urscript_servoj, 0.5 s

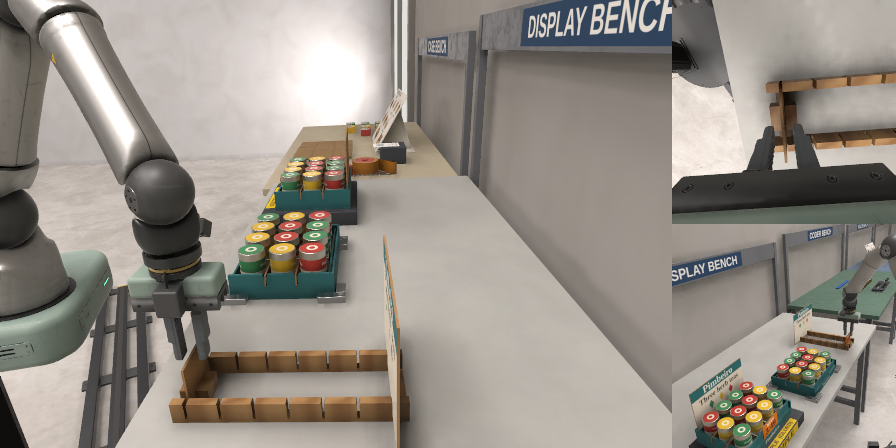R joints 21 23 -25 118 14 42 -130, 365 -292 77, 0 0 -100, 97 -25 0, 22. Torso joints 479. Base. Camera 467 -835 449, 18 91 -36, 98 -21 -5
servoj([0.3659, 0.4060, -0.4337, 2.0571, 0.2508, 0.7309, -2.2772])
rq_move(205)
set_torso([0.479])
set_base([0.000, 0.000, 0.0000])

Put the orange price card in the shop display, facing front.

rq_move(255)
set_base([0.000, 0.000, -0.0001])
